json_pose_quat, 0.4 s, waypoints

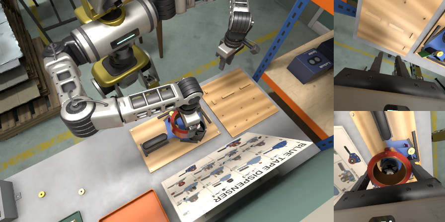R 443 6 992, -1 -2 -100, -96 29 0, 102. L 349 309 1002, 0 0 -100, 5 -100 0, 35. Base. Camera 653 -209 1659, -38 26 -89, 61 79 -3
{"right": {"position": [0.443, 0.006, 0.992], "rotation": [0.012, 0.596, -0.803, 0.006], "gripper": 0.102}, "left": {"position": [0.349, 0.309, 1.002], "rotation": [0.000, 1.000, 0.024, 0.000], "gripper": 0.035}, "base": [0.000, 0.000, 0.000]}

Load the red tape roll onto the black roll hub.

{"right": {"position": [0.466, 0.056, 0.971], "rotation": [0.007, 0.596, -0.803, 0.007], "gripper": 0.094}, "left": {"rotation": [0.001, 1.000, 0.024, 0.000]}}
